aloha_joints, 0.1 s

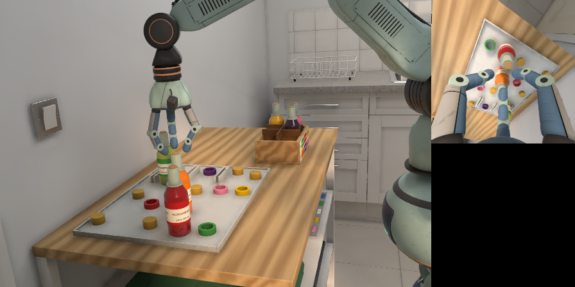R joints -21 32 76 -3 67 23, 540 202 216, 0 0 -100, 100 -1 0, 38, tips 0 -27 146, 23 14 147, -23 14 146. Torso joints 304. Base. Camera 127 1021 478, 34 -90 -28, -94 -34 -8
[-0.363, 0.556, 1.325, -0.045, 1.165, 0.393, 0.26, 0.000, -0.027, 0.146, 0.023, 0.014, 0.147, -0.023, 0.014, 0.146, 0.304, 0.000, 0.000, 0.000]

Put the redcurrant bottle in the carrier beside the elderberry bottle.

[-0.383, 0.590, 1.302, -0.045, 1.152, 0.413, 0.27, 0.000, -0.027, 0.146, 0.023, 0.014, 0.147, -0.023, 0.014, 0.146, 0.304, 0.000, 0.000, 0.000]
